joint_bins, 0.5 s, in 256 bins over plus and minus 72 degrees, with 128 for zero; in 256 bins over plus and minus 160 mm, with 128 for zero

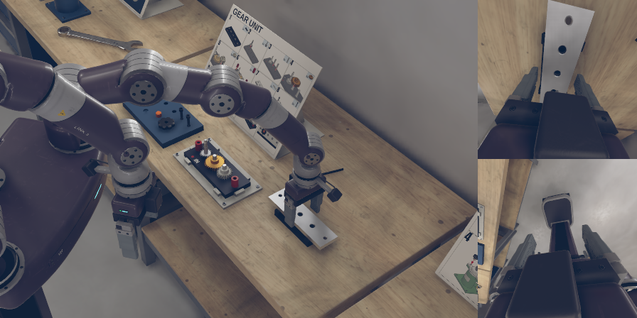R joints -36 -3 25 120 0 38 36, 286 -26 337, 0 0 -100, 0 -100 0, 94. L joints 20 77 17 45 0 41 120, 548 362 43, 0 0 -100, 64 76 0, 74. Torso joints 885. Base. Camera 659 -737 1256, -18 71 -68, 97 25 0

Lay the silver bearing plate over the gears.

128 128 128 128 128 128 128 255 128 132 126 125 128 129 128 93 128 128 128 128
